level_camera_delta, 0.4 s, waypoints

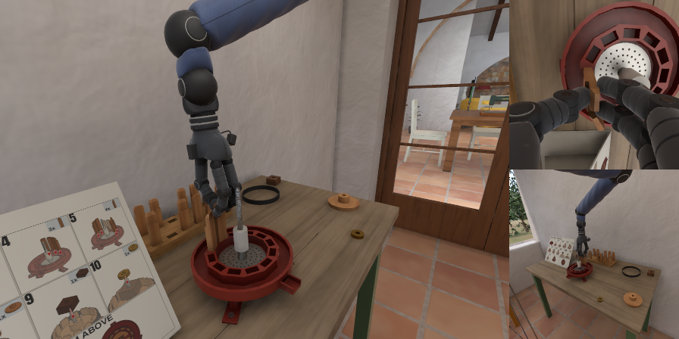R -97 250 506, 7 100 -5, 75 -8 -66, 4, tips 0 -14 176, 15 12 178, -15 12 178. Base. Camera 418, -1 31 95, 100 5 0

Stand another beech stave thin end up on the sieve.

R501510499497500497496t500509496i500493497m500491496 B500500500
